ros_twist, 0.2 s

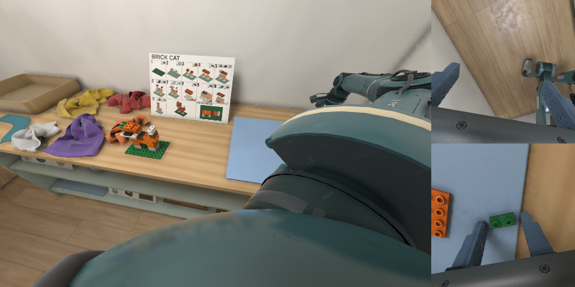R 136 -798 23, -1 0 -100, 79 -61 -1, 46. L 336 469 225, 0 0 -100, 0 -100 0, 110. Base. Head -44 46. Camera 87 -56 464, 50 -48 -72, -69 -72 0

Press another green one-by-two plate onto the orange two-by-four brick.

right_twist: {linear: {x: 0.000, y: 0.000, z: 0.000}, angular: {x: 0.00, y: 0.00, z: 0.00}}
right_gripper: {position: 0.046}
left_twist: {linear: {x: 0.000, y: 0.000, z: 0.000}, angular: {x: 0.00, y: 0.00, z: 0.00}}
left_gripper: {position: 0.110}
cmd_vel: {linear: {x: 0.000, y: 0.000}, angular: {z: 0.00}}
head: {pan: 0.00, tilt: 0.00}
